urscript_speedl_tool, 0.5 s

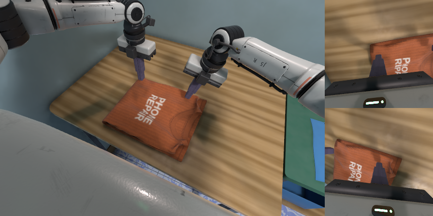R 105 464 397, -23 97 12, 91 26 -31, 0. L -90 452 489, 0 100 0, 89 0 -45, 0. Base. Head 24 54. Camera 1319, 0 81 58, 100 0 0

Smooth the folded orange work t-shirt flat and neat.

speedl(in_tool([-0.004, 0.009, 0.024, -0.01, -0.02, 0.00]), a=5) # right
rq_move(255) # right
speedl(in_tool([-0.007, 0.013, 0.044, 0.00, 0.00, 0.00]), a=5) # left
rq_move(255) # left
set_base([0.000, 0.000, 0.000])
set_head([0.00, 0.00])
